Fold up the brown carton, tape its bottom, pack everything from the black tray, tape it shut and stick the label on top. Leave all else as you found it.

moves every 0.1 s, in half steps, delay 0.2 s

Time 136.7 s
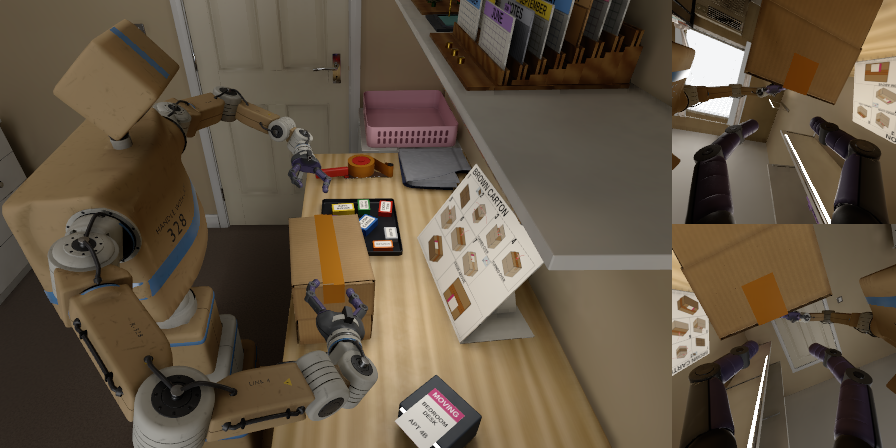C537 R493665402490508599411456494059t500462646i500538647e442633318 L477664508522504402589541522061t500539646i500462646e405632581

R493560487525488508500 L511582493484532495500
R496554504503486492500 L521572457509530493500
R501550516481488481500 L527556436529522488500
R508546527466492473500 L529538428543510489500
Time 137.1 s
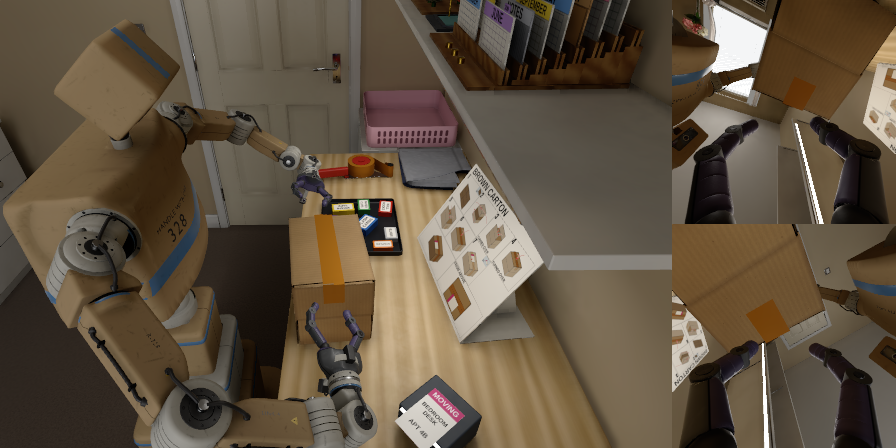C537 R492677399483491598415452481059t500462646i500538647e446646327 L479680509503492400591541500061t500539646i500462646e420646569

R512542529460496473500 L525524434545498493500
R510530523464498477500 L518514449536494497500
R505520512475500486500 L510508469524496498500
R500508506486500493500 L503502486512498499500
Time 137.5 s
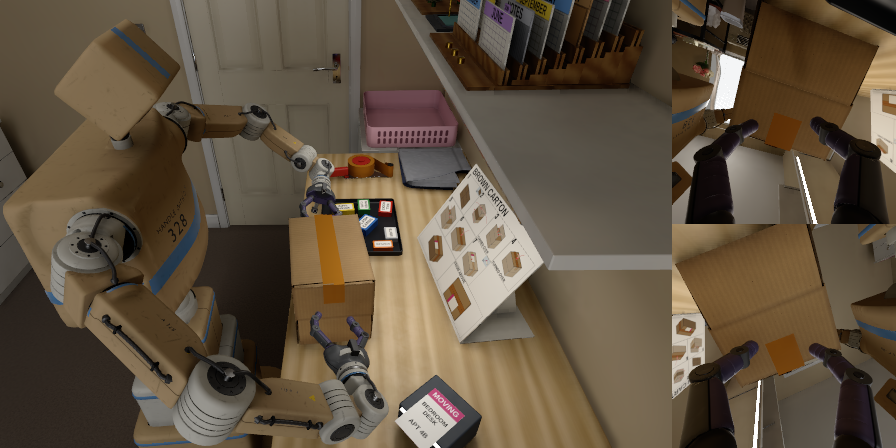C537 R494687404480518596408464487059t500462646i500538647e452637330 L484687495501519402593535508061t500539646i500462646e430636567

hold
hold
hold
R498496506 L498498494
